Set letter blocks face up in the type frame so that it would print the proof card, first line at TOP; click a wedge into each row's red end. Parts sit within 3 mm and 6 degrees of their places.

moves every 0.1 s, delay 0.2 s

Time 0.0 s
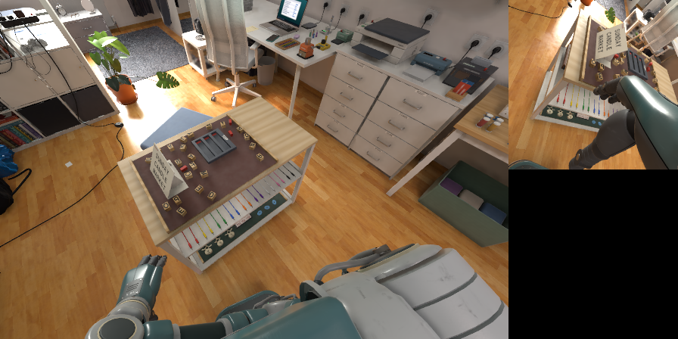C554 R439639260500600500464500593096t515488623i521606624m504606625r487607622l472604602e517635242

hold
Rm500498500
Ri498500500m500481499r500489501l500498501
Ri496500500m500456485r500458494l502476507
Ri495500500m502445462r502436467l506446496
Rm502458456r503449447l507439468
Ri498500500m502482468r502476456l504462454
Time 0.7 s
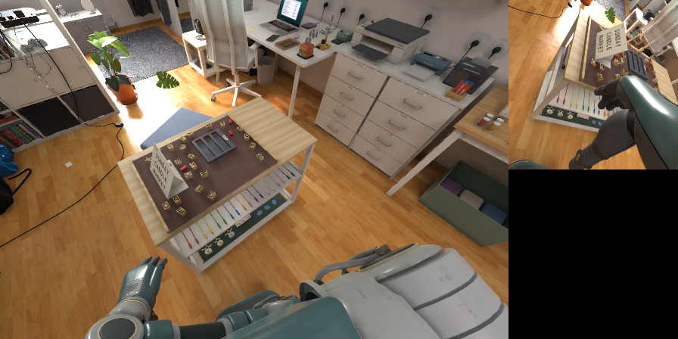C554 R439639260500600500464500593081t515488623i517606624m504562610r488563614l474578609e517635242

Rl502488463
Rm500499494l500500483
Rm500500496r500501495l501500494
Rr500500498
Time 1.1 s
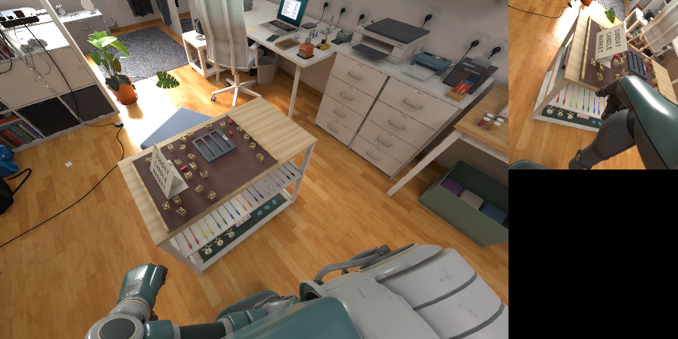C554 R439639260500600500464500593072t515488623i516605624m506544578r490539570l479539562e517635242

R498500501501500501500m500500498r500500498
R494501503502500503500r500500498
R490503506503499504500r500500498
R487504509503499506500
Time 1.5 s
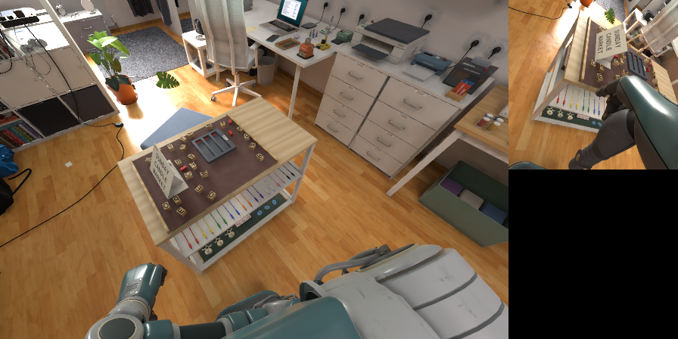C554 R438639260499600501464499593072t515488623i516605624m506544574r490540568l479539560e517635242

R483504512504499508500e502501514
R480504513505499510500e502501517
R477505515505498512500e503500519
R474505516505497513500e504500519
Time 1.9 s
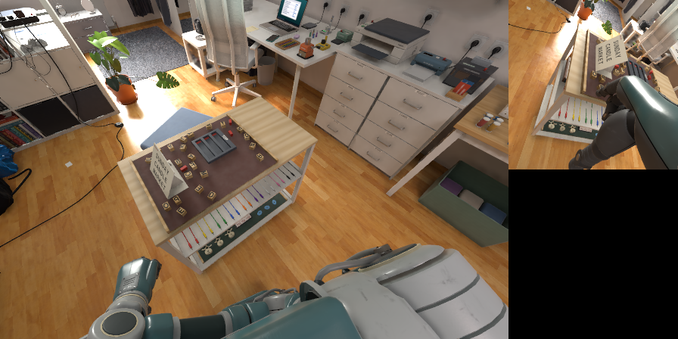C554 R432641265490599506463491593072t515488623i516605624m506544574r490540566l479539559e518635246

R471505518505496515500r500501500e504499522
R470505518505495516500e505499524
R469504519504494517500e505498527
R469504520503493518500e506497529
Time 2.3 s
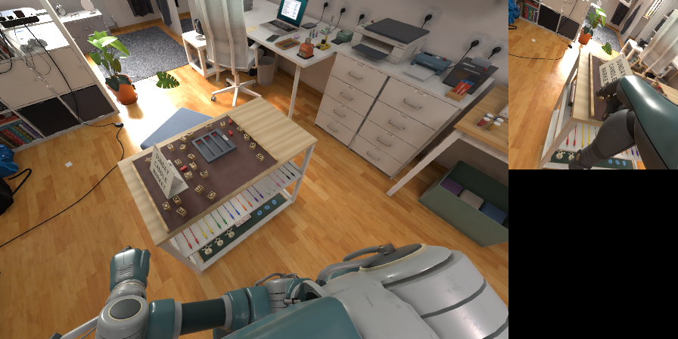C554 R420643272471595512462477590072t515488623i516605624m506544574r490540566l479539559e519635254

R469504521501492519500e506496530
R471505521500491519500e507494532
R474504522498490519500e507492533
R477503522496489519500e508491534
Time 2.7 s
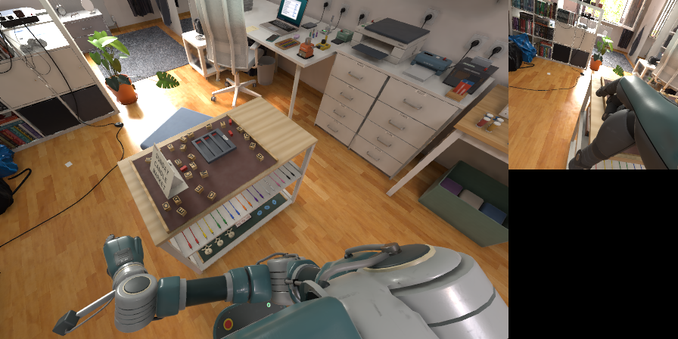C554 R405644282445583510460463584072t515488623i516605624m506544574r490540566l479539559e521633268

R480502524494488518500e508489535
R484500524493486517500e507486536
R488499526494485515500e507483537
R493498526495483512500e507480539
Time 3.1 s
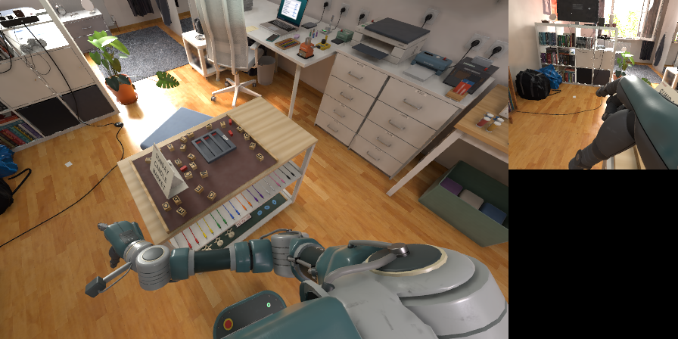C554 R396645290427569496457459581072t515488623i516605624m506544574r490540566l479539559e523630278

R497497528498480509500e505475542
R502495530502478505500
R507495533505478501500
R512493537507478499500
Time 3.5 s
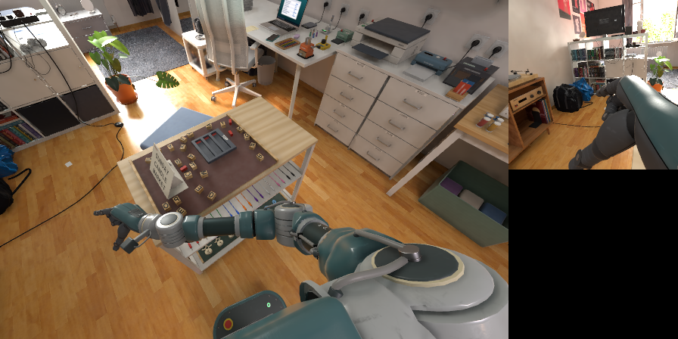C554 R394644301423556470442455567072t515488623i516605624m506544574r490540566l479539559e526619298

R516489541509478497500
R518482544513478495500e498455536
R518474546519479494500e495455531
R518470546523479493500e494454526
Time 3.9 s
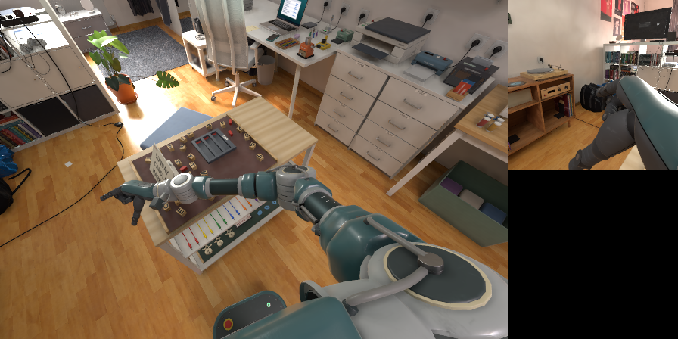C554 R399641315434561457425451545072t515488623i516605624m506544574r490540566l479539559e527606311

R520467547525480492500e491452524
R523467547525481491500
R526466546523483489500
R528465543520485488500
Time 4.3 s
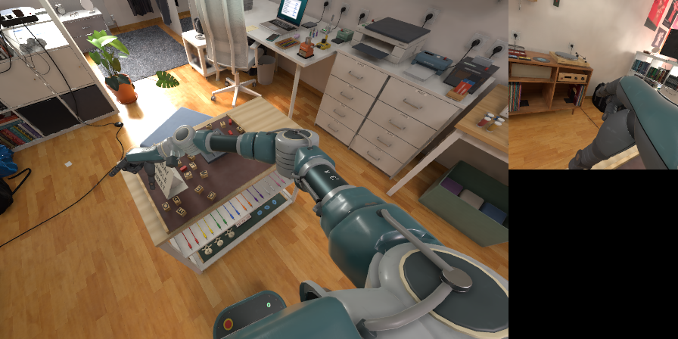C554 R410628338456583465412453500072t515488623i516605624m506544574r490540566l479539559e524582324

R530464540518488487500
R531465537516490487500
R531465533514492487500e494470504
R529467528511494487500
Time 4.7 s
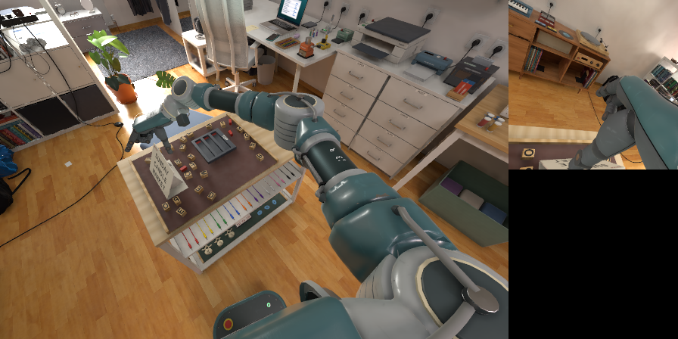C554 R422616354474595481408470476072t515488623i516605624m506544574r490540566l479539559e523569328

R527470524509496489500
R524473520508497490500
R521477515506497492500
R516481510505498493500
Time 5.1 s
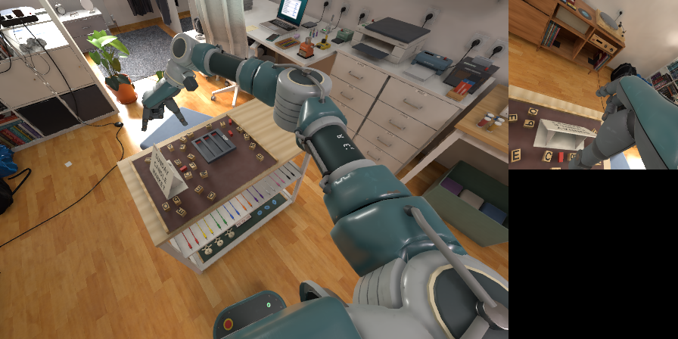C554 R434603367491599494407489465072t515488623i516605624m506544574r490540566l479539559e522557329

R511486506503499495500
R506492503502499497500
hold
hold
